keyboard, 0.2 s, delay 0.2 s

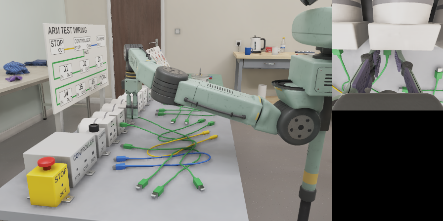R -135 340 1134, -3 100 1, 14 0 99, 30. Base. Camera 398, 0 28 96, 100 0 0

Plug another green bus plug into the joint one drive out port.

> d14 r15 s28 e1
